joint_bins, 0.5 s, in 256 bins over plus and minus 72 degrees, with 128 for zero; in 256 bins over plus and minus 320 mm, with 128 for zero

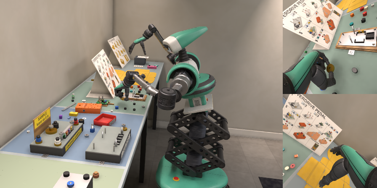R joints 94 68 -30 112 83 -104 27, 495 -304 250, 0 0 -100, 99 17 0, 96, tips 15 -12 123, 21 106 124, 4 106 125, -13 107 122, -28 104 102. L joints 64 83 -41 134 82 -60 13, 467 206 34, 1 0 -100, -79 61 -1, 13, tips 17 -27 107, 18 -65 108, 6 -44 68, -10 -40 61, -21 -40 55. Torso joints 113. Base. Camera 22 1838 663, 18 -93 -33, -98 -21 5

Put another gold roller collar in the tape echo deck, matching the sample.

128 128 128 128 128 128 128 255 128 128 128 128 128 128 128 128 128 128 128 128 128 128 128 141 170 126 128 157 137 127 0 128 128 128 128 128 128 128 128 127 128 128 127 128 127 127 128 128 128 128
